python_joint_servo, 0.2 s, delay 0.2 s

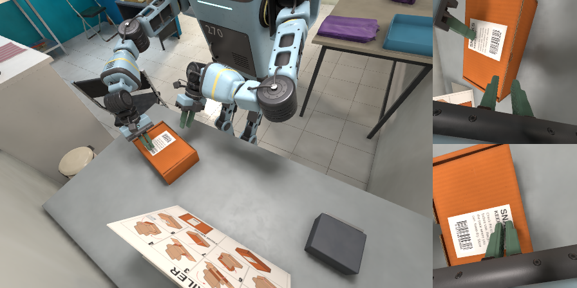R joints 98 4 -100 49 102 -60 -45, 600 22 90, 4 33 -94, 100 -7 2, 6. L joints 91 31 -96 124 36 -87 2, 448 87 133, 55 -3 -83, -83 6 -55, 22. Torso joints 470. Base. Camera 699 587 700, -37 -47 -80, -69 72 -11
right.servo_j([1.705, 0.063, -1.742, 0.861, 1.784, -1.048, -0.777])
right.gripper.move(0.006)
left.servo_j([1.593, 0.546, -1.682, 2.157, 0.627, -1.517, 0.040])
left.gripper.move(0.022)
torso.move(0.470)
base.move(0.000, 0.000, 0.000)

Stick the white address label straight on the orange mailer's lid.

right.servo_j([1.743, 0.149, -1.761, 1.095, 1.727, -1.020, -0.615])
right.gripper.move(0.028)
